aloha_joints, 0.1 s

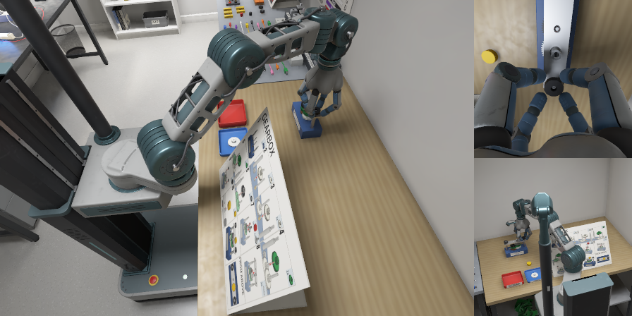R joints 25 -50 43 57 1 80 67, 656 138 980, -1 0 -100, 74 -67 0, 35, tips 0 -27 157, 27 0 158, 0 27 157, -27 0 157. Torso joints 580. Base. Camera 372 -467 1553, 1 61 -80, 99 -9 -5
[0.438, -0.877, 0.754, 0.999, 0.009, 1.396, 1.163, 0.22, 0.000, -0.027, 0.157, 0.027, 0.000, 0.158, 0.000, 0.027, 0.157, -0.027, 0.000, 0.157, 0.580, 0.000, 0.000, 0.000]

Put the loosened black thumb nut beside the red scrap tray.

[0.425, -0.858, 0.736, 1.025, -0.007, 1.381, 1.660, 0.22, 0.000, -0.027, 0.157, 0.027, 0.000, 0.158, 0.000, 0.026, 0.157, -0.026, 0.000, 0.157, 0.579, 0.000, 0.000, 0.000]
